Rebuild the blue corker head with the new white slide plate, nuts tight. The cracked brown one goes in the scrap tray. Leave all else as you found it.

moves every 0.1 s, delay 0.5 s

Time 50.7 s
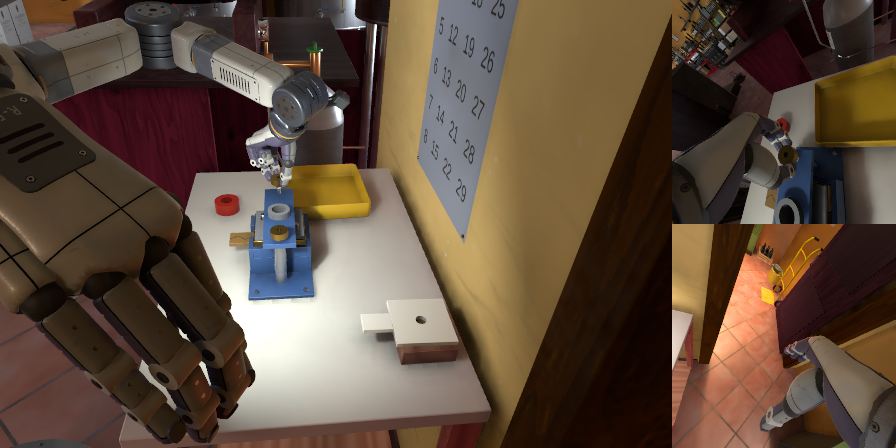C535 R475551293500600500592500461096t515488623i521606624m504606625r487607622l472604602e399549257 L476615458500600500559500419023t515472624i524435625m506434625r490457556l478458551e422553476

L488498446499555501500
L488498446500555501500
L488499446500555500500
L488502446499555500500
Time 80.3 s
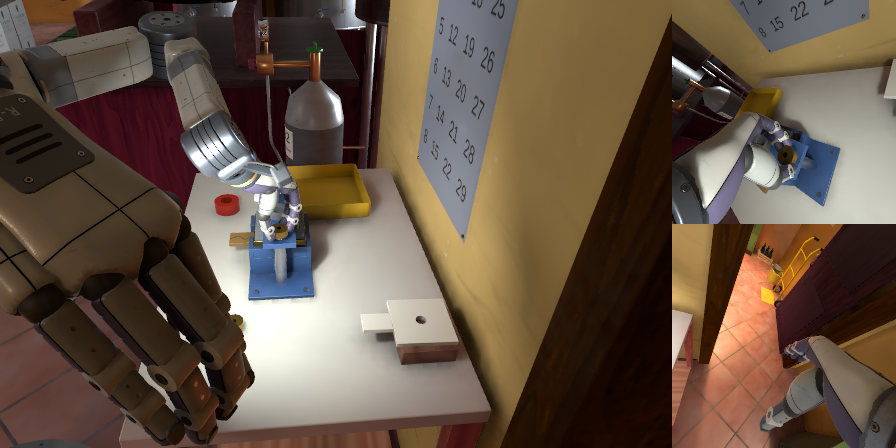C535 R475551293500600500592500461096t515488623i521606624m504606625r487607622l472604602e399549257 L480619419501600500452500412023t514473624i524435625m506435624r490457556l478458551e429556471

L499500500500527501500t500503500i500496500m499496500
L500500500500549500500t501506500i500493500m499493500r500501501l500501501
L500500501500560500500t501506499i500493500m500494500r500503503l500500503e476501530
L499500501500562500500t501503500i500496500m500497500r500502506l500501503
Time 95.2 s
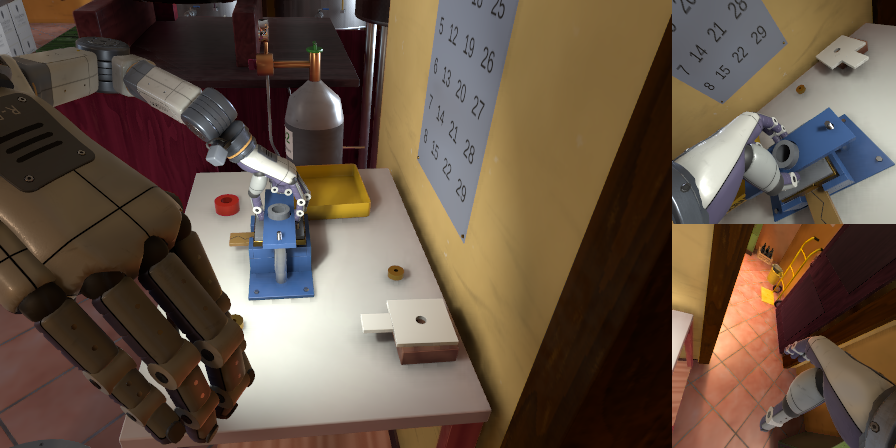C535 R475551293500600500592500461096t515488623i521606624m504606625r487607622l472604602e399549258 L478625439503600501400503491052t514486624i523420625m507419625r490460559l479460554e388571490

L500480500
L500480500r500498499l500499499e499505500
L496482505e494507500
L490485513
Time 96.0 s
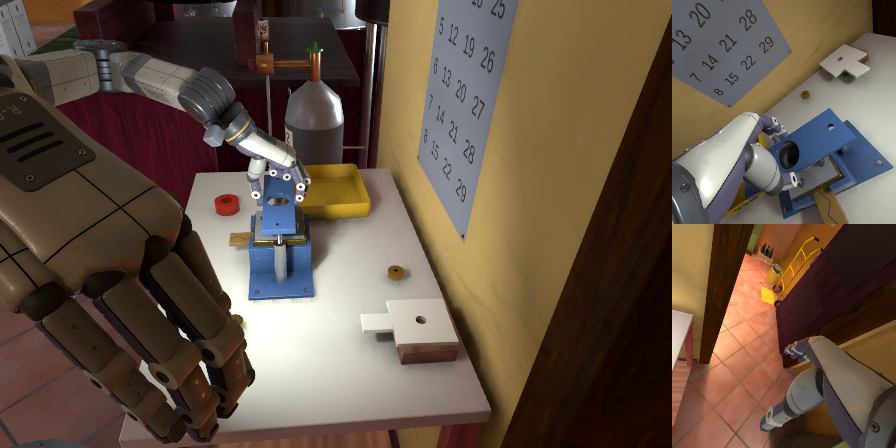C535 R475551293500600500592500461096t515488623i521606624m504606625r487607622l472604602e399549258 L478616439503600501400503491051t515486624i523420625m507420625r490458556l478459551e388571490

L462502550500501501500e440518491
L463508549e443513488
L467519545e450510486
L471532540e456512484
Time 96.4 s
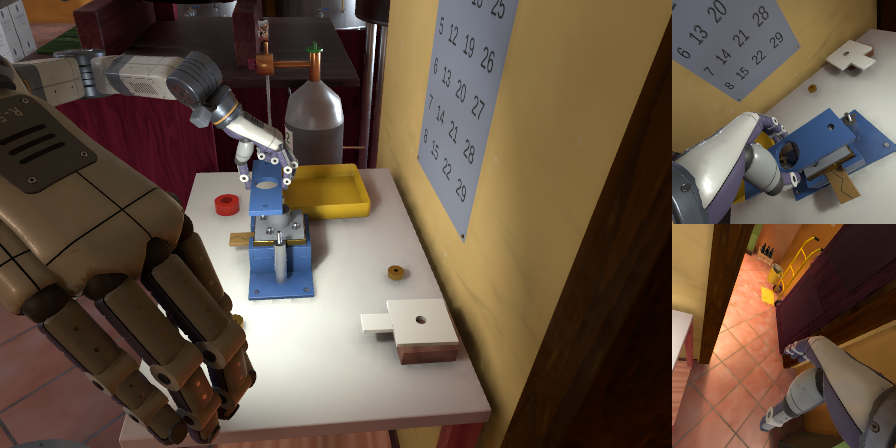C535 R475551293500600500592500461096t515488623i521606624m504606625r487607622l472604602e399549257 L470612450503600501400503491051t515486624i523420625m507420625r490457556l478458551e377576491

L476541532e465501488
L480544527e473484494
L484538521e482472500
L489526514e491471503
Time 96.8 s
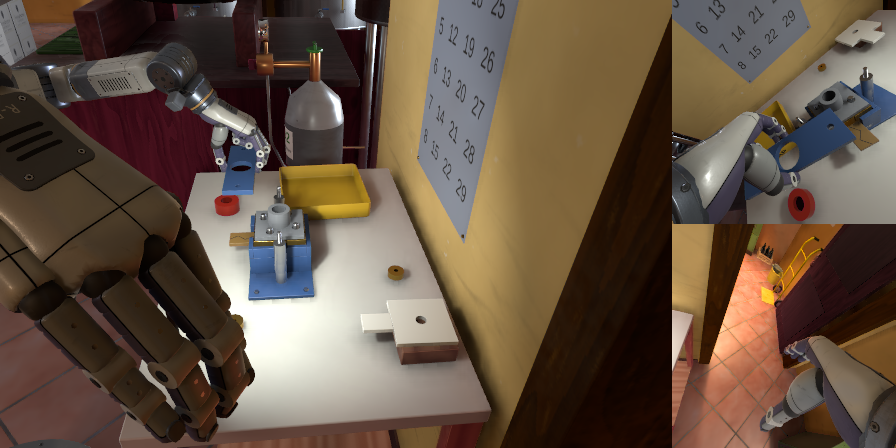C535 R475551293500600500592500461096t515488623i521606624m504606625r487607622l472604602e399549257 L455614469502600500400502491051t515486624i523420625m507420625r490457556l478458551e353583487

L494514508e499476504
Le502481504
L499501501
Le502489502
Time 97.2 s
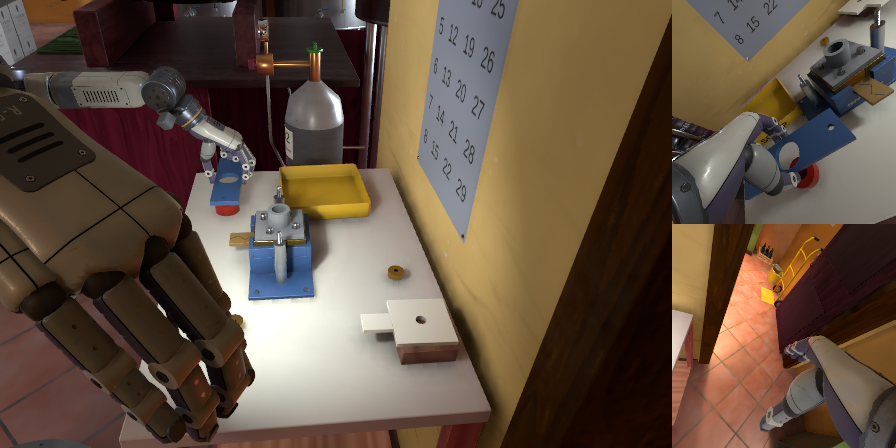C535 R475551293500600500592500461096t515488623i521606624m504606625r487607622l472604602e399549257 L445630481502600500400502492051t515486624i523420625m506420625r490457556l478458551e339583482

hold
hold
hold
hold
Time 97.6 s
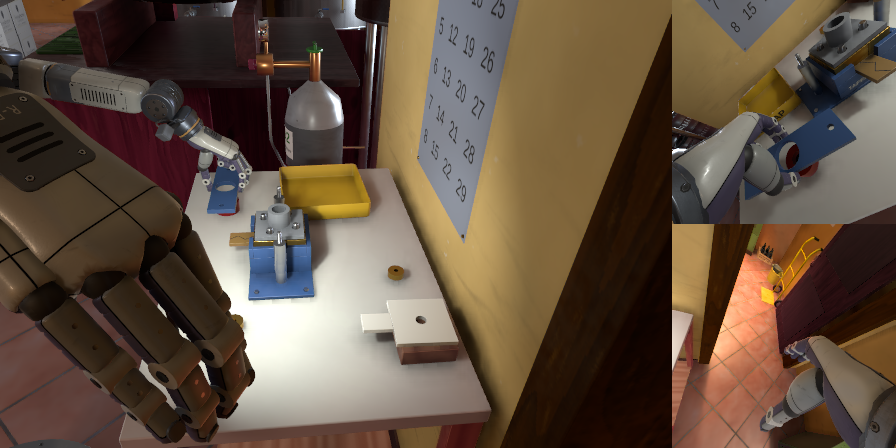C535 R475551293500600500592500461096t515488623i521606624m504606625r487607622l472604602e399549257 L443635484502600501400502492051t515486624i523420625m506420625r490457556l478458551e337573483

L500503499499500500500e504494502
L500508499e506491503
L500511499499499501500e505493503
L500509499e507492503
L500507499e506491503
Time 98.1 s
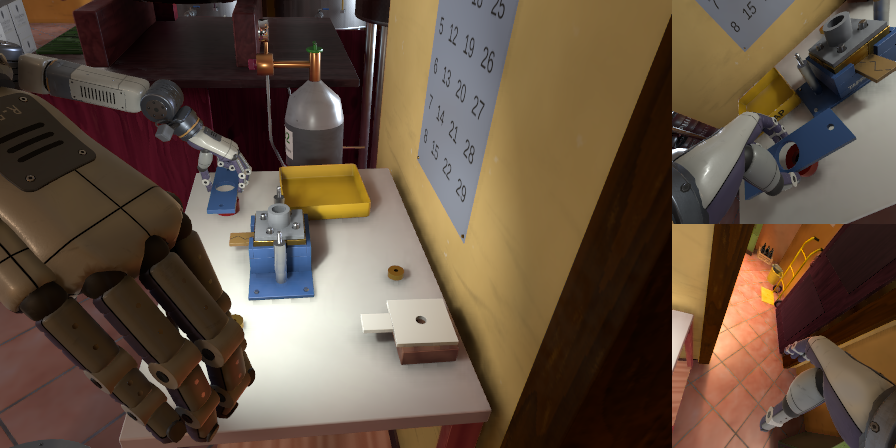C535 R475551293500600500592500461096t515488623i521606624m504606625r487607622l472604602e399549257 L443635484502600501400502491051t515486624i523420625m506420625r490457556l478458551e337571484

L500505500e504492502
L500505500e504493502
L500506500t504464491i499519497m499517496e504493502
Lt501487498i500506499m500506499e504494502
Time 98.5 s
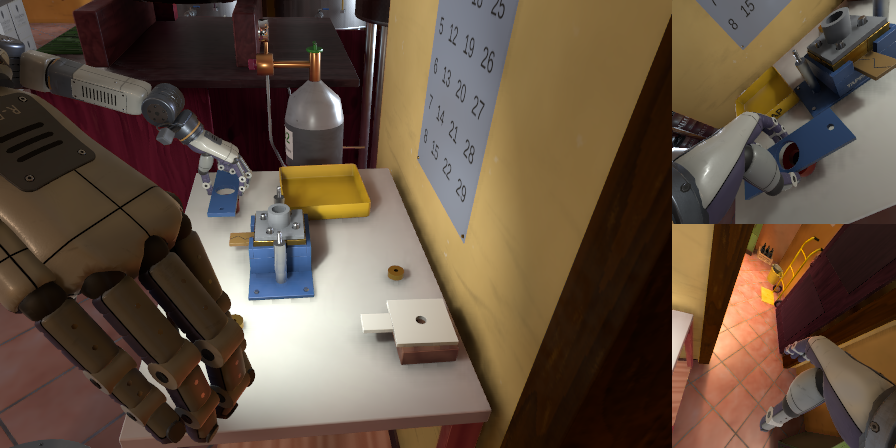C535 R475551293500600500592500461096t515488623i521606624m504606625r487607622l472604602e399549257 L443638484501600500400501491051t515486624i523420625m506420625r490457556l478458551e339568485

Lt500501500i500499500m500499500
Lt500503500i500497500m500497500
Lt500504500i500495500m500495500
Lt500510499i500489500m500489500r500502503l500501504
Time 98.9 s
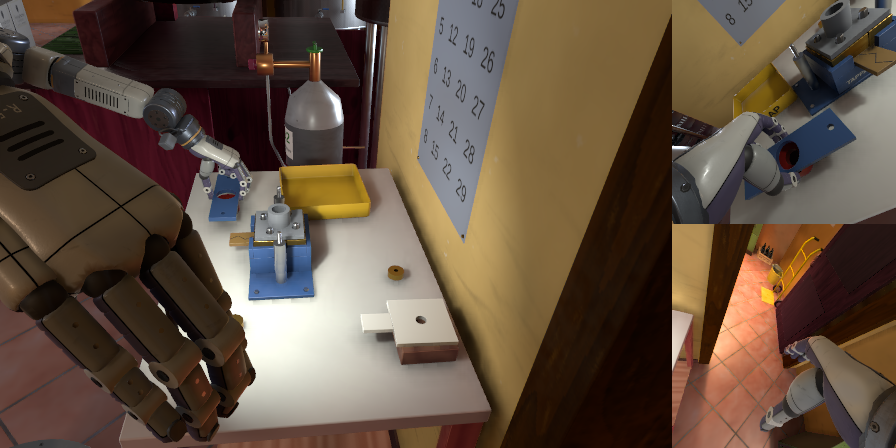C535 R475551293500600500592500461096t515488623i521606624m504606625r487607622l472604602e399548257 L443641484501600499400501491051t515486624i523420625m506420625r490457556l478458551e341565486

Lt500507499i500493500m500493500r500503504l500501503
Lt500503500i500499500m500499500r500501505l501502506
L500495500r500501503l500501502
L500486500t500498500i500503500l500500502
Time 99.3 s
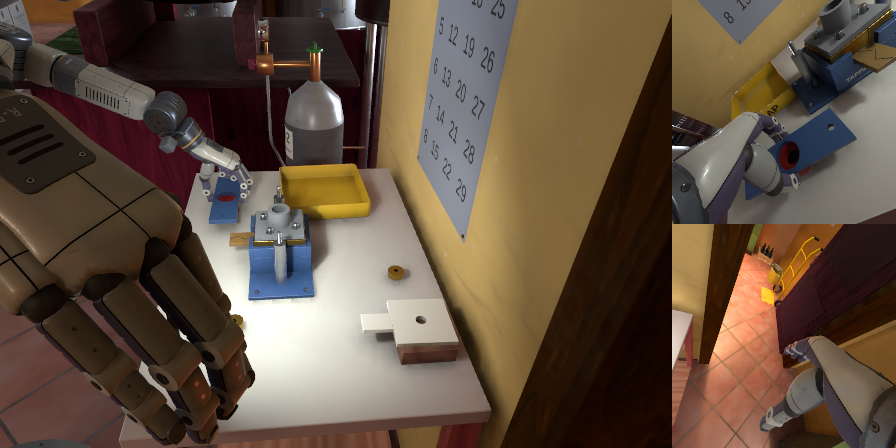C535 R475551293500600500592500461096t515488623i521606624m504606625r487607622l472604602e399549257 L443642483501600499400501491056t515489624i524418625m506418625r490457556l478458551e342564486

L503474495t500494500i500505500m500505500r500501505l501501504
L510465485i500505500m500505500l501501504
L518461475t500494500i500505500m500505500e510495504
L525462467t500495500i500505500m500505500
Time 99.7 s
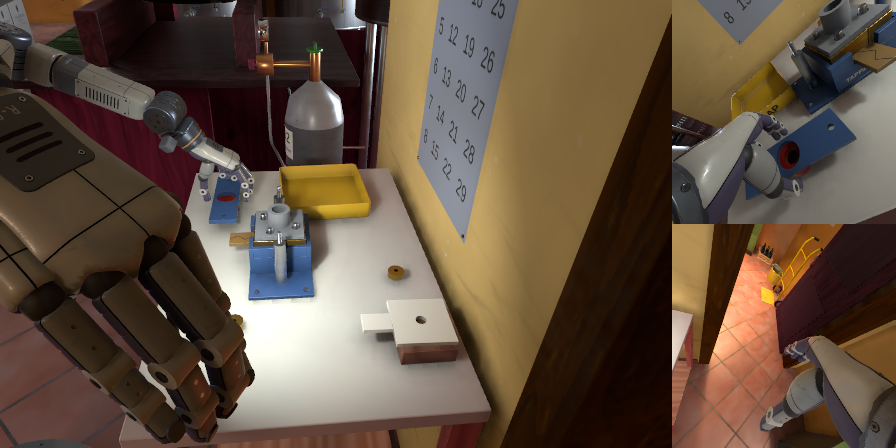C535 R475551293500600500592500461096t515488623i521606624m504606625r487607622l472604602e399549257 L443642483501600499400501491072t515496624i524410625m506410625r490459560l478460554e342564486

L529464462t501489500i500505500m500505499r500500499l500500499
L530466460t500498500i500502500m500502500r500500501l500499500
L530471459t501487499i499507500m500507499r500500499l500500499e542501508
L532476456t500503500i500499500m500500501r500500501l500500501e550503507
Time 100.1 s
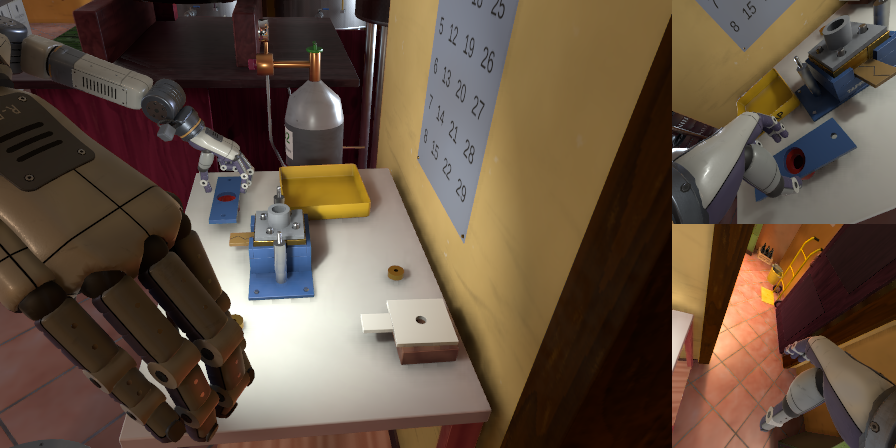C535 R475551293500600500592500461096t515488623i521606624m504606625r487607622l472604602e399549257 L444633482501600499400501490061t515492624i524415625m506415625r490460565l479461559e341560486

L534485453500500501500e557504506
L536492452e564504502
L534499455i500499500
L531503459
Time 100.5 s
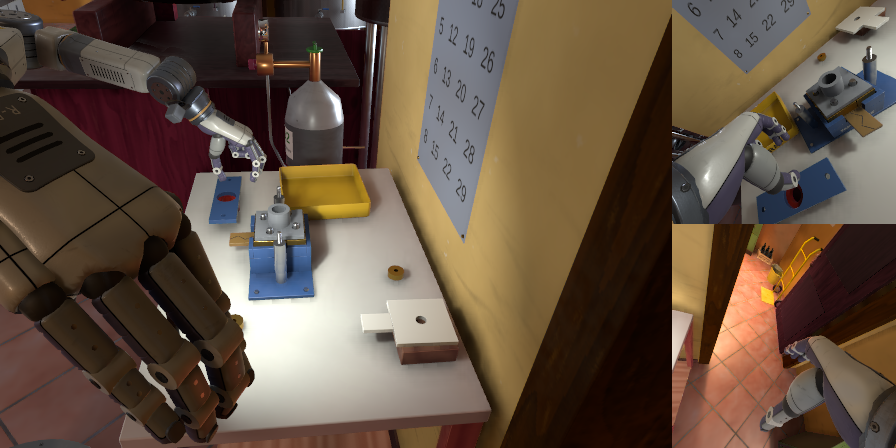C535 R475551293500600500592500461096t515488623i521606624m504606625r487607622l472604602e399548257 L455619468501600499400501491048t515483624i524421625m506421625r490460565l479461559e351559489

L523507469
L512511483
L504511494
L500507500
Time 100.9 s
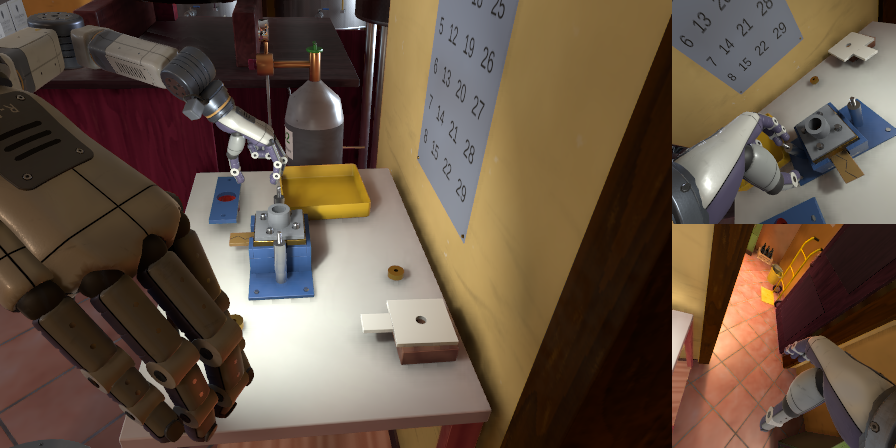C535 R475551293500600500592500461096t515488623i521606624m504606625r487607622l472604602e399549258 L468612451500600500400500490049t515485624i524420625m506421626r490460566l478461560e372561492

hold
hold
hold
hold
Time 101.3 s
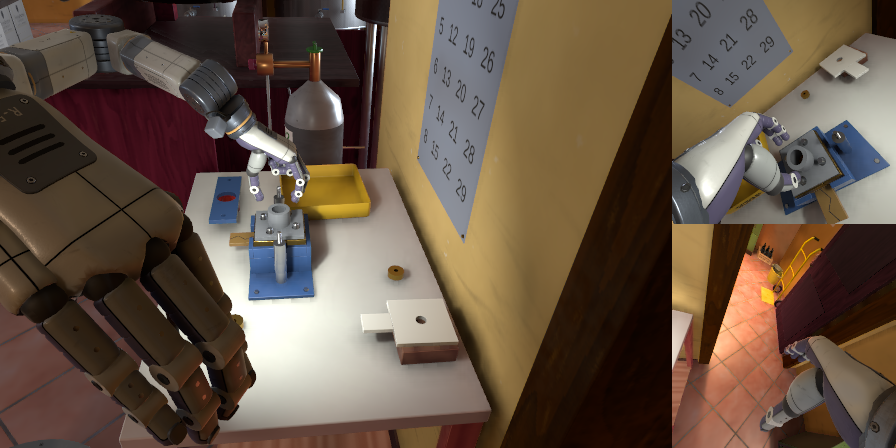C535 R475551293500600500592500461096t515488623i521606624m504606625r487607622l472604602e399549257 L478615439500600500400500490050t515486624i523420625m506421626r490460566l478461560e389561491

L500500500
hold
hold
L500505500
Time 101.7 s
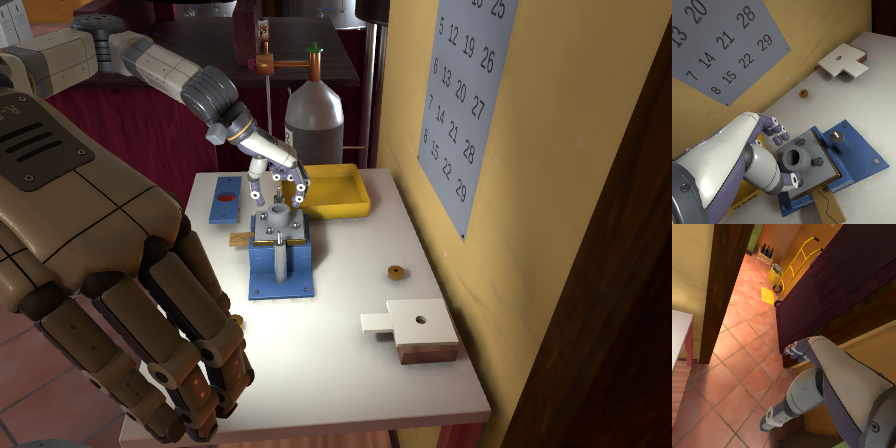C535 R475551293500600500592500461096t515488623i521606624m504606625r487607622l472604602e399549257 L478616439500600500400500490050t515486624i523420625m506421626r490460566l478461560e389561491

L500510500
L500514500
L500514500501501500500
L500512500
L500509500500500500500t500494500i500506500m500507499
L500506500t500488500i500512500m500513499
Lt500488500i500512500
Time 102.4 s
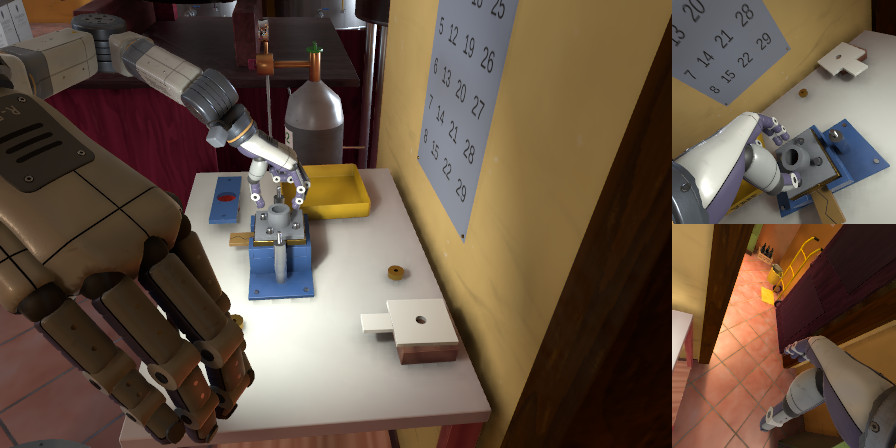C535 R475551293500600500592500461096t515488623i521606624m504606625r487607622l472604602e399549257 L478618439500600500400500490050t515486624i523420625m506421626r490460566l478461560e390561491

Lt500493500i500511500m500510500
Lt501487497i499504498m500504498r500500498l501500499
Lt503472491i498511496m499511495r500500497l501500497
Lt504459484i498516494m499516492
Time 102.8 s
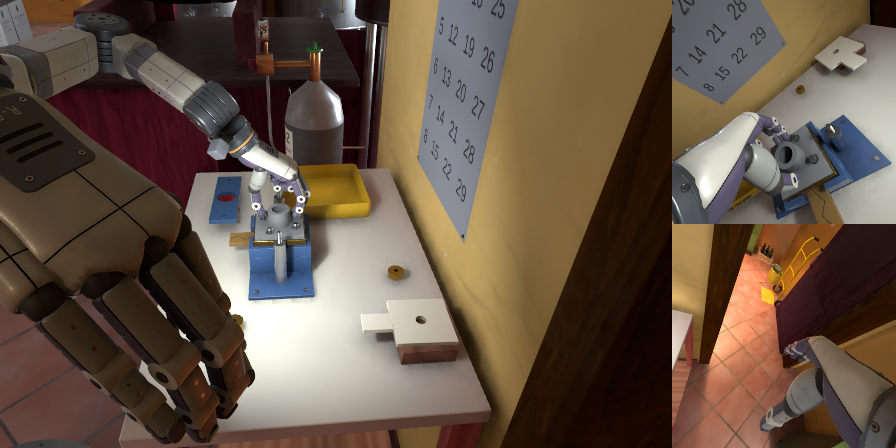C535 R475551293500600500592500461096t515488623i521606624m504606625r487607622l472604602e399549257 L478623439500600500400500491049t515485624i523421625m506422626r490460566l478461560e391560490

Lt504462485r500500497l501500497
Lt504461484i498521494m500520492r500500497l501500497
hold
Lr500500497l500500498
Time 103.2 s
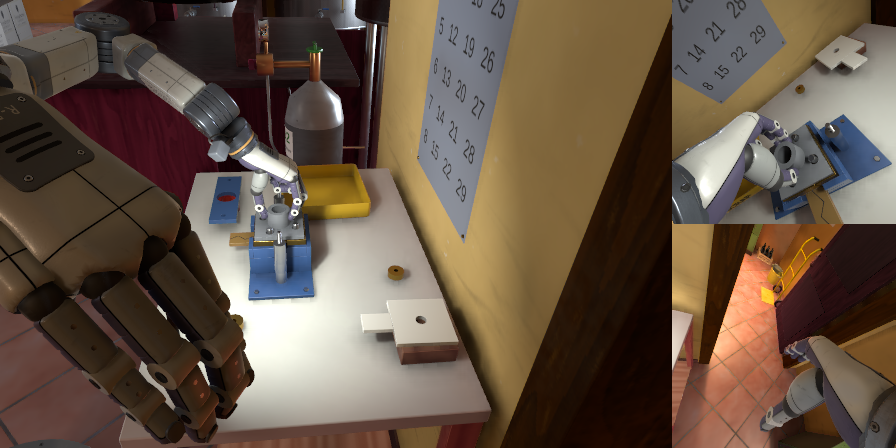C535 R475551293500600500592500461096t515488623i521606624m504606625r487607622l472604602e399549257 L478623439500600500400500491035t515480625i524430626m507431626r490460566l478461560e391560490

Lr500500497l500500498
L500499500
Lr500499498l500499498
L500495500
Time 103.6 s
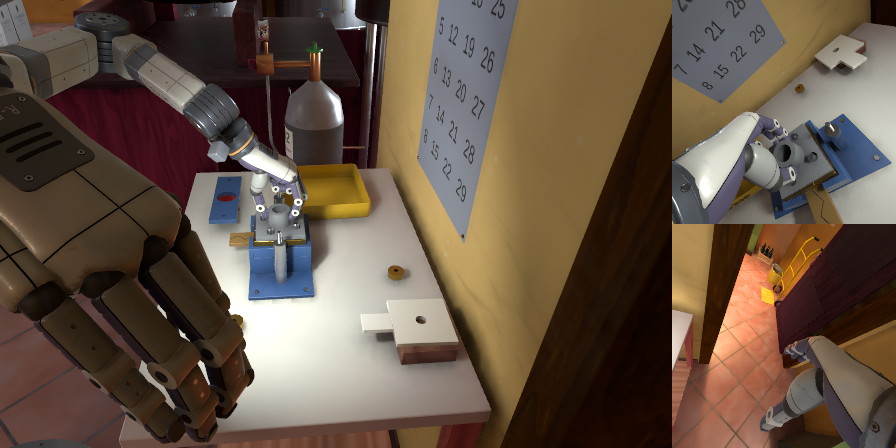C535 R475551293500600500592500461096t515488623i521606624m504606625r487607622l472604602e399549257 L478624439500600500400500491032t515476624i524429625m506430625r490460562l479461556e391560490

L500490500
L500485500r499499499l500499499
L500481499
L503478500
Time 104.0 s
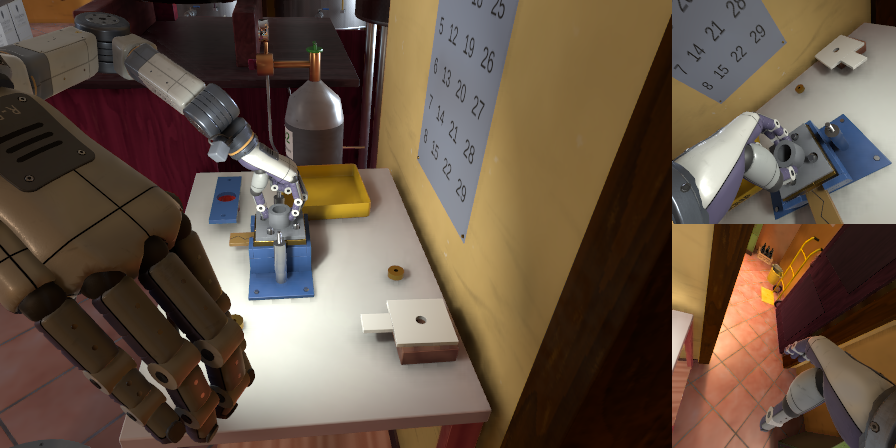C535 R475551293500600500592500461096t515488623i521606624m504606625r487607622l472604602e399549257 L478623439500600500400500491032t515477624i525429625m507430625r490460559l479461553e391560490

L507479501t505462484r500499499l500499499
L519484505
L535490509500501500500
L548496513r500498499
